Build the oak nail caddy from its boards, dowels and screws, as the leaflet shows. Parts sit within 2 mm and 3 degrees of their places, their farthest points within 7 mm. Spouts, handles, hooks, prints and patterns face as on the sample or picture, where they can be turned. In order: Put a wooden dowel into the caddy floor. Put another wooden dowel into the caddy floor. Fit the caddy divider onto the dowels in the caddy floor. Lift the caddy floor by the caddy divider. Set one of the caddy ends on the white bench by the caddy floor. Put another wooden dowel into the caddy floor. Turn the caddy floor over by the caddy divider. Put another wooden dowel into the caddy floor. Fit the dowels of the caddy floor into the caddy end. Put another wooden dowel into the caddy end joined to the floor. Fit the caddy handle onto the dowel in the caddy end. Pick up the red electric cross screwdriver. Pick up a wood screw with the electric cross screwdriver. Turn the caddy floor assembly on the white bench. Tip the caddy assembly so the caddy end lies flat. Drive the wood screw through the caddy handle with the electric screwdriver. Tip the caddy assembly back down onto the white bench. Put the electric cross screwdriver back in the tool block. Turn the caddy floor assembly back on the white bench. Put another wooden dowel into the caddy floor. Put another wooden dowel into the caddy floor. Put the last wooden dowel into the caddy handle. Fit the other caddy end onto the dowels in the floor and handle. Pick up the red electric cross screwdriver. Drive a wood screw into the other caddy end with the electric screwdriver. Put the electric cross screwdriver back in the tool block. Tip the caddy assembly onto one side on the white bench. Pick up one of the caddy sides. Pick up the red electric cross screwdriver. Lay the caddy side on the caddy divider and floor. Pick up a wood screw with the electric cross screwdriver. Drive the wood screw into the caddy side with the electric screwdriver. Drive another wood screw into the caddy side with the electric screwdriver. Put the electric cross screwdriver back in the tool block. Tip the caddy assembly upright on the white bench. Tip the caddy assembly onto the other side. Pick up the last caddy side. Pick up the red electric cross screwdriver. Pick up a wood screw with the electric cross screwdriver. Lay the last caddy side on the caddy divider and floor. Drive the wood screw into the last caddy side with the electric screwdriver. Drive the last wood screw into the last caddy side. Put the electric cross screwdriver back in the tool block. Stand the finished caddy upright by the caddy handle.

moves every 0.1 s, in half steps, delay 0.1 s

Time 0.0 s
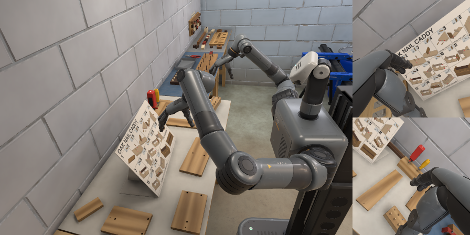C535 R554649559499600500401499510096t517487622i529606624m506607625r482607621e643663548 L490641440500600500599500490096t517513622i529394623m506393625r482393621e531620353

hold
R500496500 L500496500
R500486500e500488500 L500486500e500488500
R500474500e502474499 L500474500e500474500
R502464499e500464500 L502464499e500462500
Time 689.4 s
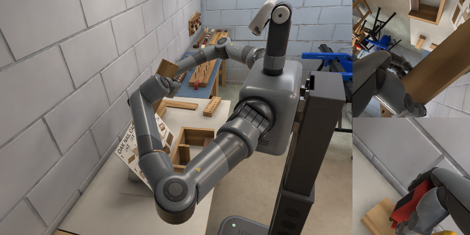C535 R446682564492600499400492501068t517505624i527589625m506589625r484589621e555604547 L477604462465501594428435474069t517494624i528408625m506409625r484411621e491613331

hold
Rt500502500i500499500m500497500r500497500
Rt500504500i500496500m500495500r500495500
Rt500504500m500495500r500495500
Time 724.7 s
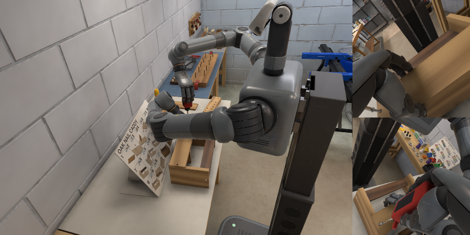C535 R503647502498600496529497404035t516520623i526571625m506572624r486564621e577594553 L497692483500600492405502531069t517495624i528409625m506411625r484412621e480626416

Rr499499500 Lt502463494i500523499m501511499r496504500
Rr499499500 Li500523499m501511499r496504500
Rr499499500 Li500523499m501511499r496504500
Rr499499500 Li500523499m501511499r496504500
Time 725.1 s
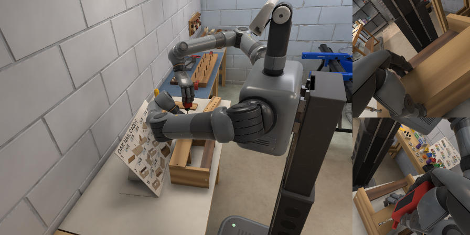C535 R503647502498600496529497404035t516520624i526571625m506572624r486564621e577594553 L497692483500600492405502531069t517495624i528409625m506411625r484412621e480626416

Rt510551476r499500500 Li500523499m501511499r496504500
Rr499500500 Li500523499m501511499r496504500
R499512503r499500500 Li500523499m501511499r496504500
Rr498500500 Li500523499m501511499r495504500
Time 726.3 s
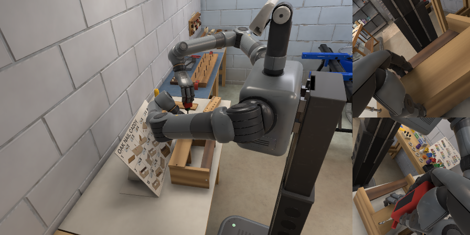C535 R503647502498600496529497404035t517520624i526571625m506572624r486564620e577595553 L497692483500600492405502531069t517495624i528409625m506410625r484411621e480626416

Rr498500500 Li500523499m501511499r495504500
Rr498500500 Li500523499m501511499r495504500
Rr498500500 Li500523499m501512499r495504500
Rr498500500 Li500523499m501512499r495504500
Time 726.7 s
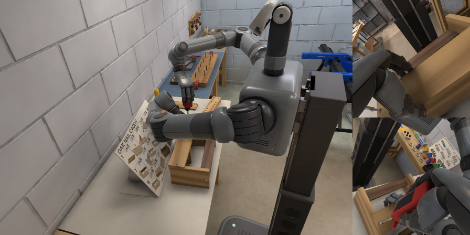C535 R503647502498600496529497404035t517520624i526571625m506572624r486564620e577595553 L497692483500600492405502531069t517495624i528409625m506410625r484411621e480626416

Rr498500500 Li500523499m501512499r495504500
Rr498500501 Li500523499m501511499r495504500
Rr498500501 Li500523499m501511499r495504500
Rr498500500 Li500523499m501512499r495504500
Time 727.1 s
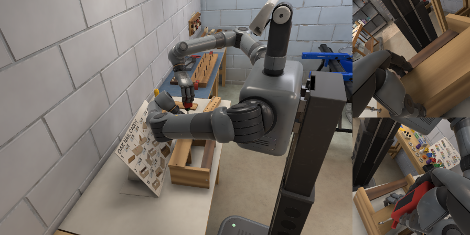C535 R503647502498600496529497404035t517520624i526571625m506572624r486564621e577595553 L497692483500600492405502531069t517495624i528409625m506410625r484411621e480626416

Rr498500500 Li500523499m501512499r495504500
Rr498500500 Li500523499m501512499r495504500
Rr498500500 Li500523499m501512499r495504500
Rr498500500 Li500523499m501512499r495504500
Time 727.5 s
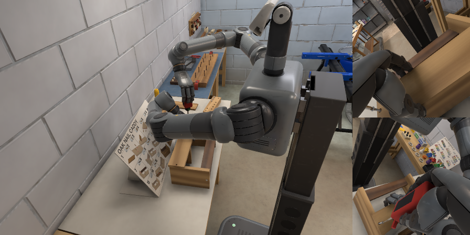C535 R503647502498600496529497404035t517520624i526571625m506572624r486564621e577595553 L497692483500600492405502531069t516495624i528409625m506410625r484411621e480626416

Rr498500500 Li500523499m501512499r495505500
Rr498500500 Lt504463494i500523499m501512499r495505500
Rr498500500 Li500523499m501512499r495505500
Rr498500500 Li500523499m501512499r495505500
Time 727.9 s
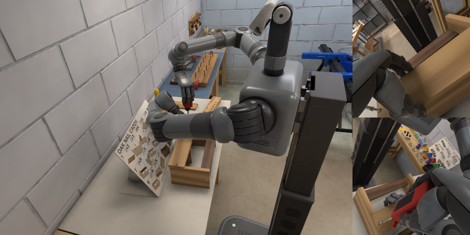C535 R503647502498600496529497404035t517520624i526571625m506572624r486564620e577595553 L497692483500600492405502531069t517495624i528409625m506410625r484411621e480626416

Rr498500500 Li500523499m501512499r495504500
Rr498500500 Li500523499m501512499r495505500
Rr498500500 Li500523499m501512499r495505500
Rr498500500 Li500523499m501512499r495505500
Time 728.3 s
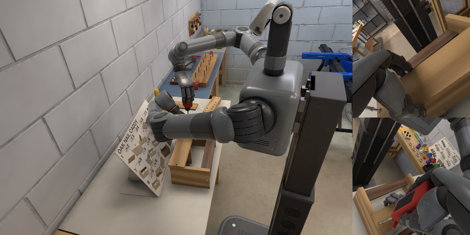C535 R503647502498600496529497404035t517520624i526571625m506572624r486564620e577595553 L497692483500600492405502531069t517495624i528409625m506410625r484411621e480626416

Rr498500501 Li500523499m501512499r495505500
Rr498500501 Li500523499m501512499r495505500
Rr498500500 Li500523499m501512499r495505500
Rt509551476r498500500 Li500523499m501512499r495505500
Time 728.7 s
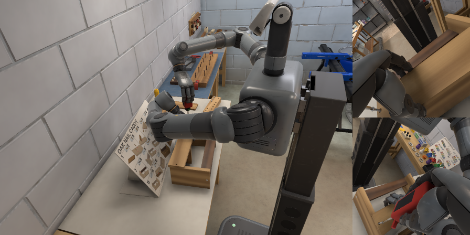C535 R503647502498600496529497404035t517520624i526571625m506572624r486564621e577595553 L497692483500600492405502532069t517495624i528409625m506410625r484411621e480626416

Rr498500500 Li500523499m501512499r495505500
Rr498500500 Li500523499m501512499r495505500
Rr498500500 Li500523499m501512499r495505500
Rr498500500 Li500523499m501512499r495505500
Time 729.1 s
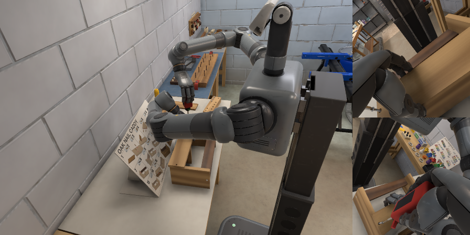C535 R503647502498600496529497404035t518520624i526571625m506571624r486563621e577595553 L497692483500600492405502532069t517495624i528409625m506410625r484411621e480626416

Rr498500500 Li500523499m501512499r495505500
Rr498501500 Li500523499m501512499r495505500
Rr498501500 Li500523499m501512499r495505500
Rt508551476r498500501 Li500523499m501512499r495504500
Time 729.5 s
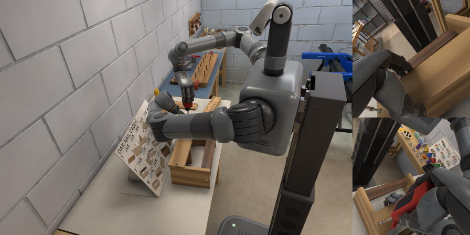C535 R503647502498600496529497404035t518520624i526571625m506571624r486564620e577595553 L497692483500600492405502531069t517495624i528409625m506410625r484411621e480626416

Rr498500501 Li500523499m501512499r495504500
Rr498500500 Li500523499m501512499r495505500
R499510503r498500500 Li500523499m501512499r495505500
R499508503r498501500 Li500523499m501512499r495505500
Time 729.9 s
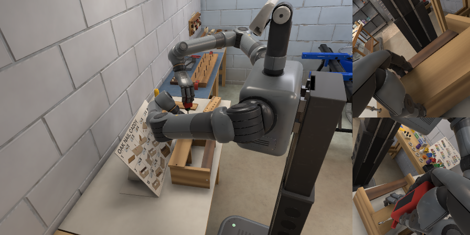C535 R503647502498600496529497404035t518520624i526571625m506571624r486563621e577595553 L497692483500600492405502531069t517495624i528409625m506410625r484411621e480626416

R499504503r498501500 Li500523499m501512499r495505500
R499500503r498500500e502492499 Li500523499m501512499r495505500
R499500503r498500500 Li500523499m501512499r495505500
Rm500480492r498500500 Li500523499m501512499r495505500
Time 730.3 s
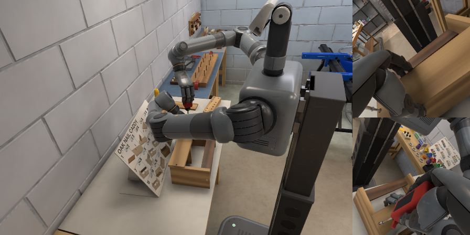C535 R503647503498600496528497404035t518520624i526571625m506571624r486564620e577594553 L497692483500600492405502531069t517495624i528409625m506410625r484411621e480626416

Rt507551476r498500501 Li500523499m501512499r495505500
Rr498500501 Lt504463494i500523499m501512499r495505500
R500498500r498500500 Li500523499m501512499r495505500
Rr498500500 Li500523499m501512499r495505500
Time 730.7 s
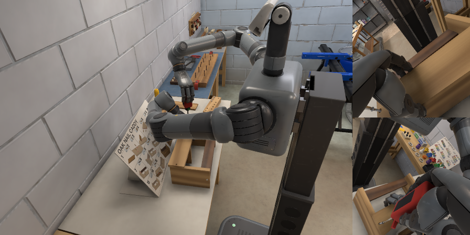C535 R503647503498600496528496404035t517520624i526571625m506571624r486564621e577594553 L497692483500600492405502531069t517495624i528409625m506410625r484411621e479626416

Rr498500500 Li500523499m501512499r495505500
Rr498500500 Li500523499m501512499r495505500
Rr498500500 Li500523499m501512499r495505500
Rr498500500 Li500523499m501512499r495505500
R503498501r498500500 Li500523499m501512499r495505500
R504498503r498500500 Li500523499m501512499r495505500
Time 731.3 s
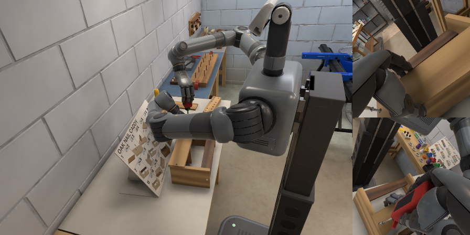C535 R503647503498600496528497404035t517520624i526571625m506571624r486564621e577594553 L497692483500600492405502531069t517495624i528409625m506410625r484412621e479626416

Rr498500500 Li500523499m501512499r495505500
Rr498500500 Li500523499m501511499r495505500
R502498499r498500500 Li500523499m501511499r495504500
Rr498500500 Li500523499m501512499r495504500
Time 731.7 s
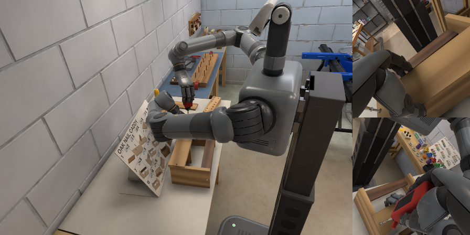C535 R503647503498600496528497404035t517520624i526571625m506571624r486564621e577593553 L497692483500600492405502531069t517495624i528409625m506410625r484412621e479626416

Rr498500500 Li500523499m501512499r495505501
Rr498500500 Li500523499m501512499r495505501
Rr498500500 Li500523499m501511499r495504500
R502500499r498500500 Li500523499m501511499r494504500
R502502499r498500500 Li500523499m501511499r494504500
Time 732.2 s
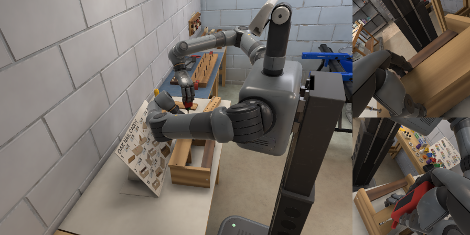C535 R504647503498600496528497404035t517520624i526571625m506571624r486564621e577593553 L497692483500600492405502531069t517495624i528409625m506410625r484412621e479626416

R501504497r498500500 Li500523499m501512499r494504500
R501506497r498500500 Li500523499m501512499r494504500
Rr498500500 Li500523499m501511499r494504500
R503504501r498500500 Li500523499m502511499r494504500
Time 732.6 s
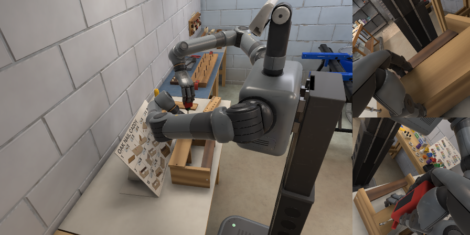C535 R504647503498600496528497404035t517520624i526571625m506571624r486564621e577593553 L497692483500600492405502531069t517495624i528409625m506410625r484412621e479626416

R504504503r498500500 Li500523499m502511499r494504500
R502504504r498500500 Li500523499m502511499r494504500
R500504504r498500501 Li500523499m502511499r494504500
R497506504r498500501 Li500523499m502511499r494504500
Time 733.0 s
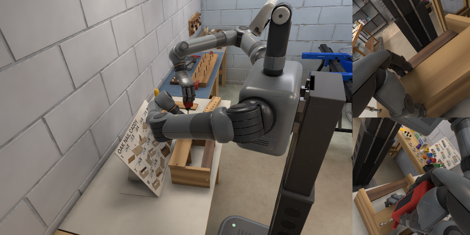C535 R504647503498600496528497404035t517520624i526571625m506571624r486564620e578593553 L497692483499600492405502531069t517495624i528409625m506410625r484412621e479626416

R495508503m500480493r498500500 Li500523499m502511499r494504500
R496508500r498500500 Li500523499m502511499r494504500
R498508496r498500500 Li500523499m502511499r494504500
Rr498500500 Li500523499m502511499r494504500
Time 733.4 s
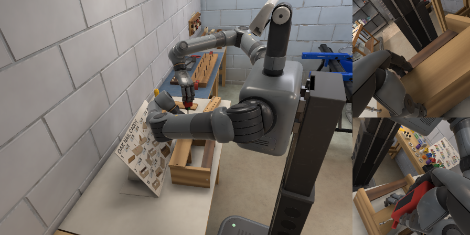C535 R504647503498600495528496404035t517520624i526571625m506572624r486564621e577594553 L497692483500600492405502531069t517495624i528409625m506410625r484412621e479626416

R502510499500500500500r498500500 Li500523499m502511499r494504500
R503512501r498500500 Li500523499m502511499r494504500
R502514504r498500500 Lt503463494i500523499m502511499r494504500
Rr498500500 Li500523499m502511499r494504500
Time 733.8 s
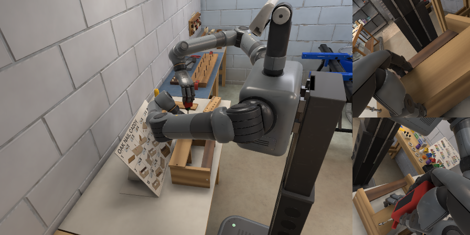C535 R504647503497600496528496404035t517520624i526571625m506572624r486564621e578594553 L497692483499600492405502531069t517495624i528409625m506410625r484412621e479626416

R499516503r498500500 Li500523499m502511499r494504500
Rr498500500 Li500523499m502511499r494504500
Rr498500500 Li500523499m502511499r494504500
Rr498500500 Li500523499m502511499r494504500
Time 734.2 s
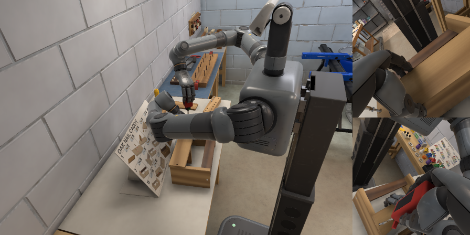C535 R504647503497600495528496404035t517520624i526571625m506572624r486564621e578594553 L497692483499600492405502531069t517495624i528409625m506410625r484412621e479626416

Rr498500500 Li500523499m502511499r494504500
Rr498500500 Li500523499m502511499r494504500
Rr498500500 Li500523499m502511499r494504500
Rr498500501 Li500523499m502511499r494504500
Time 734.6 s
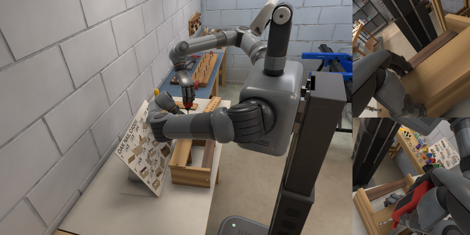C535 R504647503497600495528496404035t517520624i526571625m506572624r486564620e578594553 L497692483500600492405502531069t517495624i528409625m506410625r484412621e479626416

Rr498500501 Li500523499m502511499r494504500
Rr498500500 Li500523499m502511499r494504500
Rr498500500 Li500523499m502511499r494504500
Rr498500500 Li500523499m502511499r494504500
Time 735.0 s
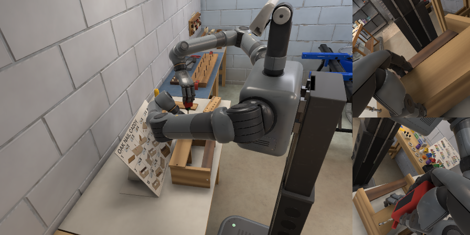C535 R504647503497600495528496404035t517520624i526571625m506572624r486564621e578594553 L497692483500600492405502531069t517495624i528409625m506410625r484412621e479626416

Rr498500500 Li500523499m502511499r494504500
Rr498500500 Li500523499m502511499r494504500
Rr498500500 Lt502463494i500523499m502511499r494504500
Rr498500500 Li500523499m502511499r494504500
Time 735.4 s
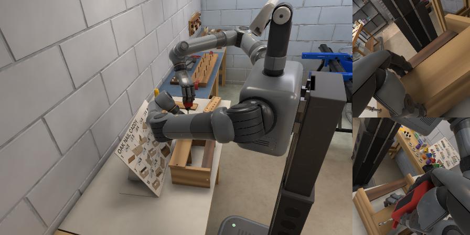C535 R504647503497600495528496404035t517520624i526571625m506572624r486564621e578594553 L497692483499600492405502531069t517495624i528409625m506410625r484412621e479626416

Rr498500500 Li500523499m502511499r494504500
Rr498500500 Li500523499m502511499r494504500
Rr498500500 Li500523499m502511499r494504500
Rr498500500 Li500523499m502512499r494504500
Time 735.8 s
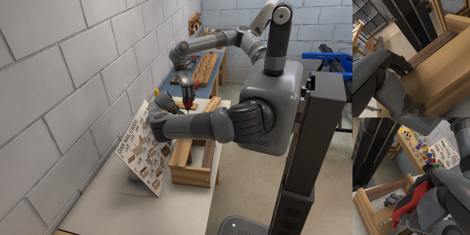C535 R504647503497600495528496404035t517520624i526571625m506572624r486564621e578594553 L497692483500600492405502531069t517495624i528409625m506410625r484412621e479626416

Rr498500500 Li500523499m502512499r494504500
Rr498500500 Li500523499m502511499r494504500
Rr498500500 Li500523499m502511499r494504500
Rr498500501 Li500523499m502511499r494504500
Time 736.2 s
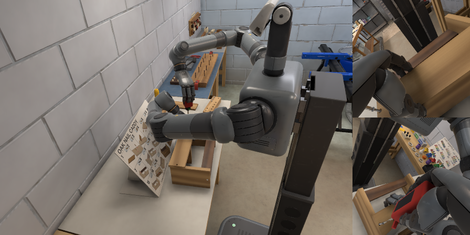C535 R504647503497600495528496404035t517520624i526571625m506572624r486564620e578594553 L497692483500600492405502531069t517495624i528409625m506410625r484412621e479626416

Rr498500501 Li500523499m502512499r494504500
Rr498500500 Li500523499m502512499r494504500
Rr498500500 Li500523499m502511499r494504500
Rr498500500 Li501523499m502511499r494504500
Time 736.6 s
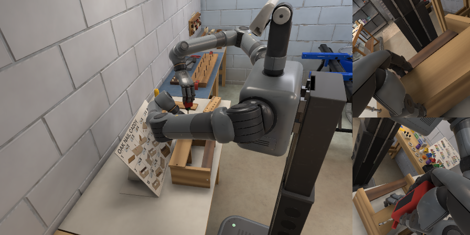C535 R504647503497600495528496404035t517520624i526571625m506572624r486564621e578594553 L497692483500600492405502531069t517495624i528409625m506410625r484412621e479626416

Rr498500500 Li501523499m502511499r494504500
Rr498500500 Li501523499m502512499r494504500
Rt509551476r498500500 Li501523499m502511499r494504500
Rr498500500 Li501523499m502511499r494504500
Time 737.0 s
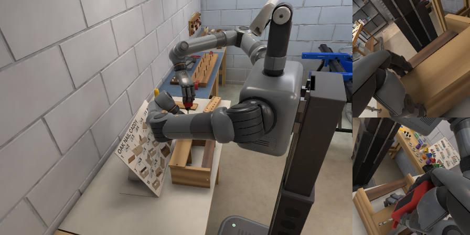C535 R504647503497600495528496404035t517520624i526571625m506572624r486564621e578594553 L497692483500600492405502531069t517495624i528409625m506410625r484412621e479626416

Rr498500500 Li501523499m502511499r494504500
Rr498501500 Li501523499m502511499r494504500
Rt507551476r498501501 Li501523499m502512499r494504500
Rr498501501 Li501523499m502512499r494504500
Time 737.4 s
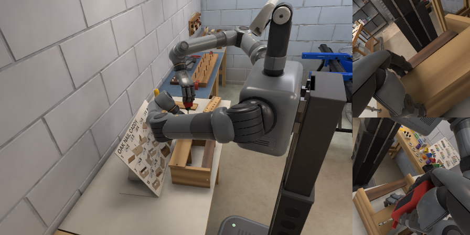C535 R504647503497600495528496404035t518520624i526571625m506571624r486564620e578594553 L497692483500600492405502531069t517495624i528409625m506410625r484412621e479626416

Rr498500500 Li501523499m502511499r494504500
Rr498500500 Li501523499m502511499r494504500
Rr498500500 Li501523499m502511499r494504500
Rr498500500 Li501523499m502512499r494504500
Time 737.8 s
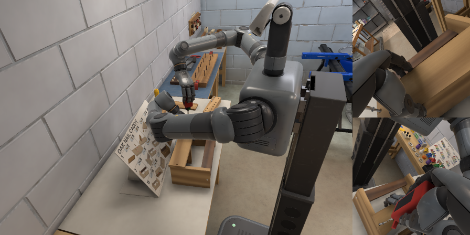C535 R504647503497600495528496404035t517520624i526571625m506572624r486564621e578594553 L497692483500600492405502531069t517495624i528409625m506410625r484412621e479626416

Rr498500500 Li501523499m502511499r494504500
Rr498500500 Li501523499m502511499r494504500
Rr498501500 Li501523499m502511499r494504500
Rr498501500 Li501523499m502511499r494504500
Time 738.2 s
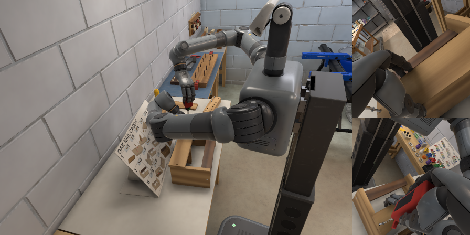C535 R504647503497600495528496404035t517520624i526571625m506572624r486564621e578594553 L497692483500600492405502531069t517495624i528409625m506410625r484412621e479626416

Rr498500500 Li501523499m502511499r494504500
Rr498500501 Li501523499m502512499r494504500
Rr498500501 Li501523499m502511499r494504500
Rr498500500 Li501523499m502511499r494504500
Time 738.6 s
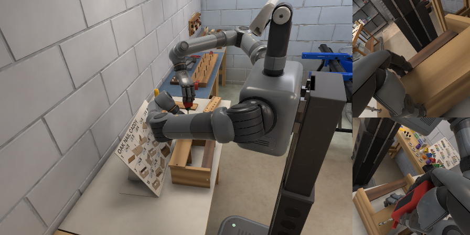C535 R504647503497600495528496404035t517520624i526571625m506572624r486564621e578594553 L497692483500600492405502531069t517495624i528409625m506410625r484412621e479626416

Rr498500500 Li501523499m502511499r494504500
Rr498500500 Li501523499m502511499r494504500
Rr498501500 Li501523499m502511499r494504500
Rr498500500 Li501523499m502511499r494504500
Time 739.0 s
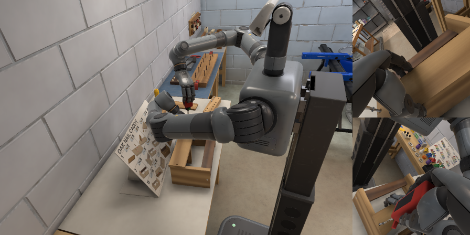C535 R504647503497600495528496404035t517520624i526571625m506572624r486564621e578594553 L497692483500600492405502531069t517495624i528409625m506410625r484412621e479626416

Rr498500500 Li501523499m502511499r494504500
Rr498500500 Li501523499m502511499r494504500
R499514503r498500501 Li501523499m502511499r494504500
R499510503r498500501 Li501523499m502511499r494504500
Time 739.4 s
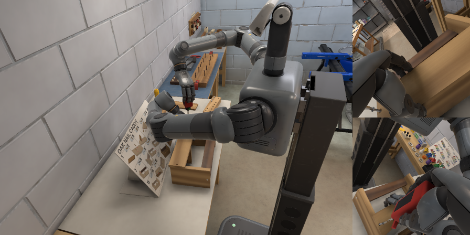C535 R504647503497600495528496404035t517520624i526571625m506572624r486564620e578594553 L497692483500600492405502531069t517495624i528409625m506410625r484412621e479626416

R499506503r498500500 Li501523499m502512499r494504500
R499502503r498500500 Li501523499m502512499r494504500
R499500503r498501500 Li501523499m502512499r494504501
Rr498501500 Li501523499m502512499r494505501
